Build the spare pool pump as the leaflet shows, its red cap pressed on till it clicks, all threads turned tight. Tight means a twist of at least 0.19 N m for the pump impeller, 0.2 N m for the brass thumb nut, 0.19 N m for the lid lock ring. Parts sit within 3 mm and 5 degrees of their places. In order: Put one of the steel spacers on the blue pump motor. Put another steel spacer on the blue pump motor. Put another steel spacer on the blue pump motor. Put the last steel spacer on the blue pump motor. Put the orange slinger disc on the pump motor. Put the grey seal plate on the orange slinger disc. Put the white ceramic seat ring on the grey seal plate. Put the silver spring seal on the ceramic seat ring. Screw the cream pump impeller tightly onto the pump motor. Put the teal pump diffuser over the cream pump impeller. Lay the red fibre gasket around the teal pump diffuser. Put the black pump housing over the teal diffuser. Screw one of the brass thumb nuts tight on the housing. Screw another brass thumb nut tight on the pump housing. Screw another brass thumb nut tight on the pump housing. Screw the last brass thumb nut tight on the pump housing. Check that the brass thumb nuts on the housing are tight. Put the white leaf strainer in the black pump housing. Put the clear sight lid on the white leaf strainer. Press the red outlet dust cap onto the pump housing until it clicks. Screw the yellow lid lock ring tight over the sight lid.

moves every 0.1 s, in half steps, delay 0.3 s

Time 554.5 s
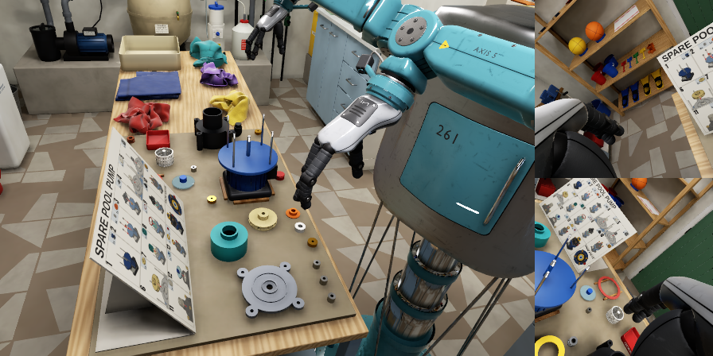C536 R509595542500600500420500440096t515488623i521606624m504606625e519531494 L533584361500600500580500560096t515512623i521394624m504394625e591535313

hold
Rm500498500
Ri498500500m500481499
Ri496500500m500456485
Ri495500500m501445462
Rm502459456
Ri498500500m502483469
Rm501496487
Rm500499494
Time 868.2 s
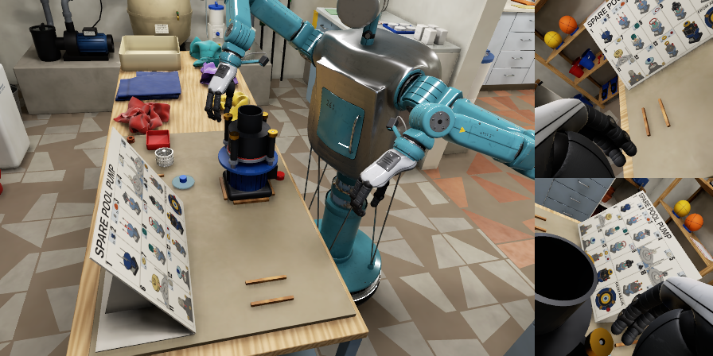C536 R480626491500600500449500414030t515524625i524570626m506569625e488560583 L568632406500600500583500556032t515476624i524430626m506430625e659602421

R440500553e490514561
R429504524
R451504485m499494499
R507500454
R553500448m500499500
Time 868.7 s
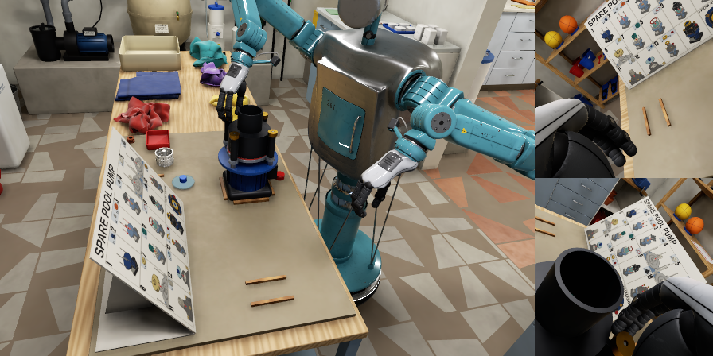C536 R484625495499600499449499414036t515524625i525574626m507575626e489558587 L568632406500600500583500556032t515476624i524430626m506430625e659602421

R564500480m500501500e519476471
R547500519m500501500
R495500547
R440500553
R429504524m499495499
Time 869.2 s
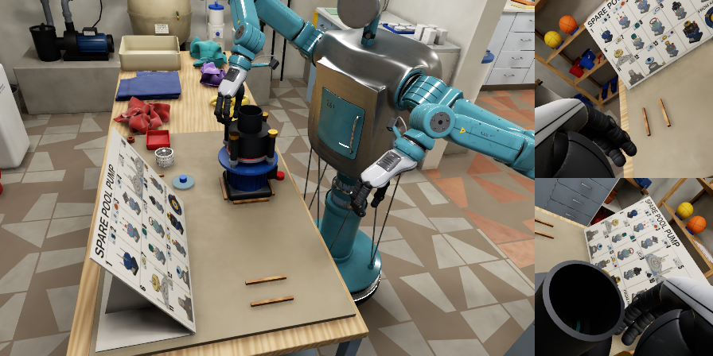C536 R488626489500600500449500414031t515523625i524569626m506570625e490557581 L568632406500600500583500556032t515476624i524430626m506430625e659603421

R453504483m500494498e494508480
R507500454m500498499e506490449
R555500450e516480441
R563500482
R546500518m500501501
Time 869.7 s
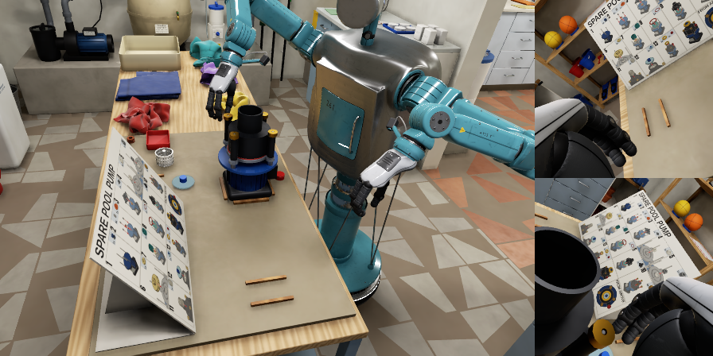C536 R478626494500600499449499414031t515524625i524570626m506570625e487560586 L567632406500600500583500556032t515476624i524430626m506430625e659602421

R495500547
R443500553
R449504523m499495499
R488504483m499493498e503496476
R514500470i499494499m500498499
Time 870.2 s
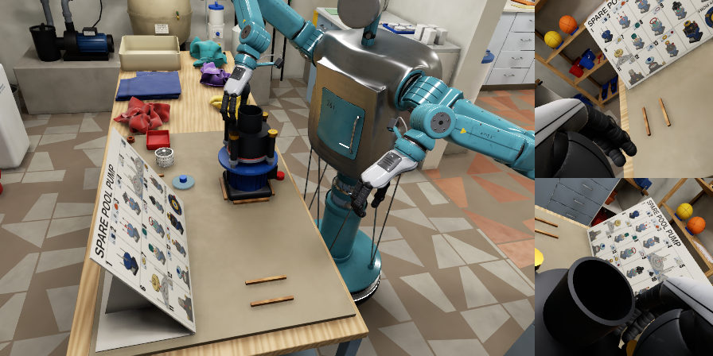C536 R486625494499600499449499414035t515524625i524570626m507577627e488559587 L568632406500600500583500556032t515476624i524430626m506430625e659602421

hold
R500500497m500501500
Ri500501500
Ri500501500
R482500499
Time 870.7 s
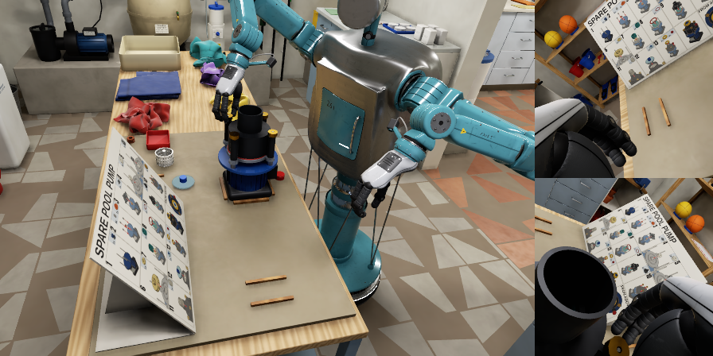C536 R484626491500600500449500414030t515524625i524569625m506569625e489558583 L568632406500600500583500556032t515476624i524430626m506430625e659603421

R460500502
R491502486
R543502466
R564500483t501501500
R552498515e513478509
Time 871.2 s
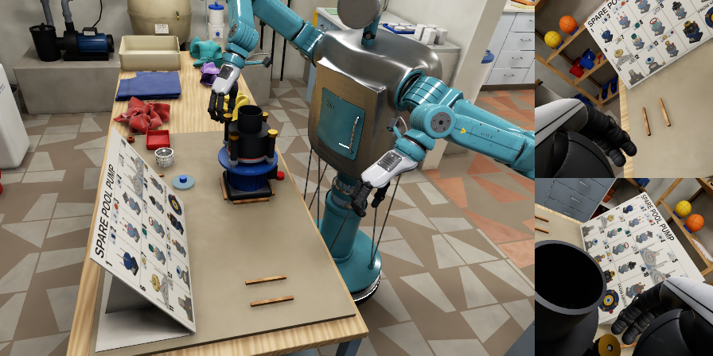C536 R479626492500600500449500414031t516523625i524570625m506570625e488560584 L568632406500600500583500556032t515476624i524430626m506430625e659603421

R495500547e500496544
R441500555e488516560
R432504524
R454502482i499494499m500495499
R508500453m500499500
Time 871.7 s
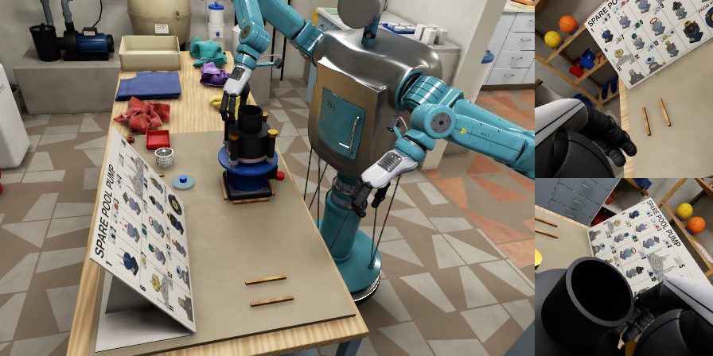C536 R488625492499600499449499414033t515524625i524570625m507574626e490557584 L568632406500600500583500556032t515476624i524430626m506430625e659602421

R553500448i500499500
R563500482e519476471
R549498518t505506499
R495500547
R441500555t500501500
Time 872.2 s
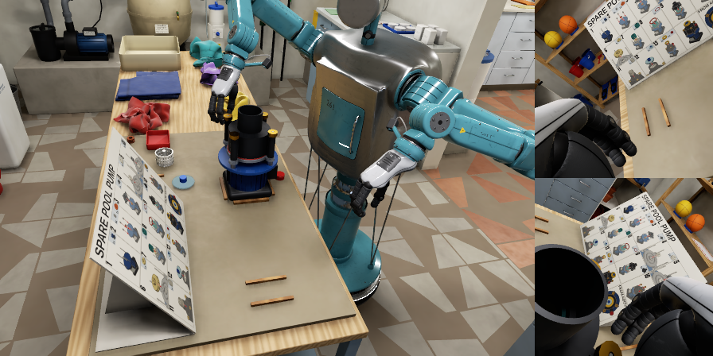C536 R485626488500600500449500414035t512520625i524569625m506570625e490557579 L568632406500600500583500556032t515476624i524430626m506430625e659602421

R439504539501490499500t500499500
R470504518501474501500m499494498
R500502494499454501500i498493499m500498500
R511500483497438500500i499493499
R515500481497430500500i500492499e476548497
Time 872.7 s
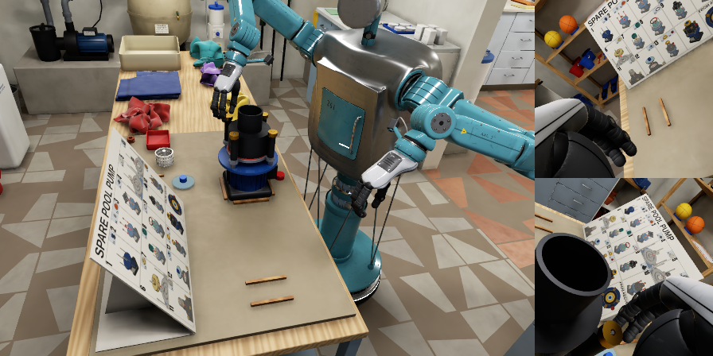C536 R480626497500600499454499411034t515524624i525575626m506571625e487562591 L568632406500600500583500556032t515476624i524430626m506430625e659602421

R513502482497430500500i500491499m500501500
R512502487497442500500i500491498
R507500490497458500500
R503500494499476499500i500496499
Ri501498500
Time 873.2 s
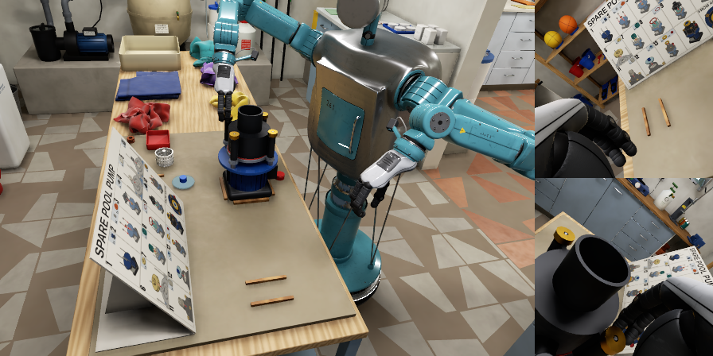C536 R482626493500600497503497400031t515524624i523571626m506569626e482571590 L568632406500600500583500556032t515476624i524430626m506430625e659602421

Ri501500500
Ri501501500
Rt500501500i500500501m500498500
Rt500505500i500497501m500495500
Rm500495500
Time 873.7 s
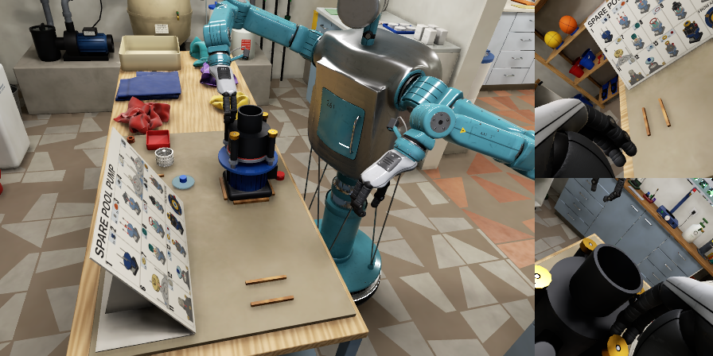C536 R483626492501600496523496403029t515524624i524566624m506570625e480577588 L568632406500600500583500556032t515476624i524430626m506430625e659602421

Rt500504500i500495500m500495500
Rt500501500i499500500m500495500
Rt500499500m500495500
Rt500503499i499496499m500498499
Rt501516496i499489497m500493497
Rt502526491i498485495m499489494
